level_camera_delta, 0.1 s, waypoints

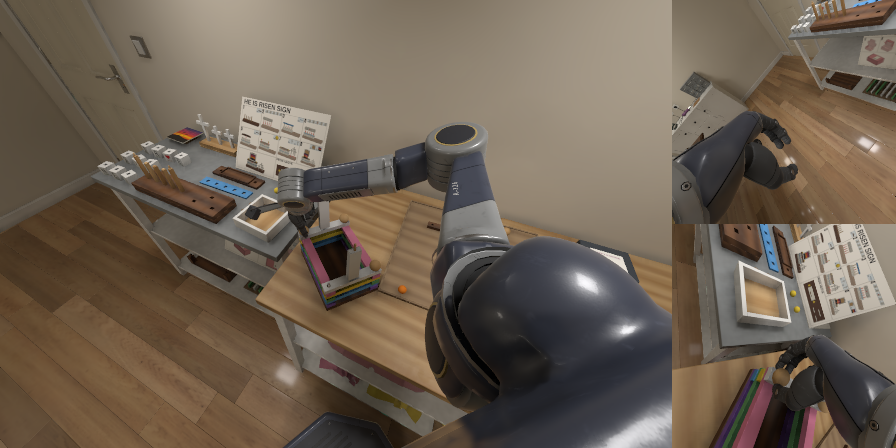R -94 538 492, 20 98 -7, -32 13 94, 20, tips 15 30 124, 25 65 125, 6 67 124, -10 41 58, -21 40 52. L -537 406 -21, 0 100 0, 70 0 -72, 32, tips 15 -23 124, 23 -70 125, 7 -70 125, -10 -40 66, -22 -39 59. Base. Head -34 46. Camera 656, 0 72 69, 100 0 0

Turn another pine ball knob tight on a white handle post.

R500500500503528497485t505530488i497485495m499485495r500501499l500501499 L500500500500500500501t500501500i500500500m500500500r500499499l501500499 B500500500 E503499
